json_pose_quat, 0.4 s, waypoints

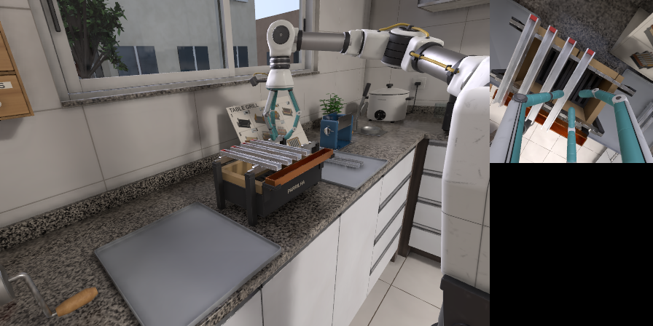R 566 -96 206, 0 5 -100, 14 -99 -5, 36, tips 0 -24 199, 21 13 199, -21 13 200. Base. Camera -21 456 421, 77 -54 -35, -59 -80 -7
{"arm": {"position": [0.566, -0.096, 0.206], "rotation": [0.027, -0.997, -0.072, -0.002], "gripper": 0.036, "thumb": [0.000, -0.024, 0.199], "index": [0.021, 0.013, 0.199], "middle": [-0.021, 0.013, 0.200]}, "base": [0.000, 0.000, 0.000]}

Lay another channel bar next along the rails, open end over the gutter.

{"arm": {"position": [0.577, -0.193, 0.213], "rotation": [0.025, -0.997, -0.072, 0.002], "gripper": 0.035}}
